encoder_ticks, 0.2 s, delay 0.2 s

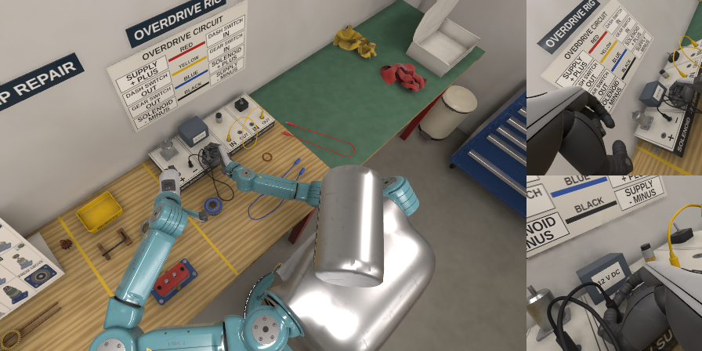R joints 37 0 -40 62 -51 -35 148, 678 -35 55, 73 59 -36, 65 -75 9, 0, tips 20 36 106, 19 58 109, 6 45 63. L joints 90 59 -76 123 54 -56 39, 526 169 274, 35 -7 -94, -79 51 -33, 12, tips 17 -28 106, 18 -66 108, 7 -43 74. Torso joints 338. Base. Camera 78 305 1141, 30 -37 -88, -68 -73 8
2469,2049,1598,2758,1471,1652,3728,0,20,36,106,19,58,109,6,45,63,3072,2715,1189,3445,2662,1408,2490,12,17,-28,106,18,-66,108,7,-43,74,338,0,0,2048

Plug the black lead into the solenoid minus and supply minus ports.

2467,2046,1598,2755,1461,1653,3737,7,21,31,106,18,63,108,7,45,64,3072,2715,1189,3445,2662,1408,2490,12,17,-28,106,17,-67,107,7,-44,74,338,0,0,2048
